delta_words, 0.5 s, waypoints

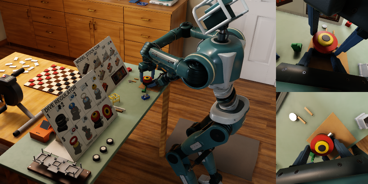R 67 1034 1763, -1 100 0, 85 1 52, 75. L 93 1068 1751, -74 59 34, 42 1 91, 55. Base. Camera 1090, 0 54 84, 100 -1 0

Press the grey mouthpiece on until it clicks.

R up 1 ccw 1 close 17 L right 0 tipaway 0 close 10 B500500500
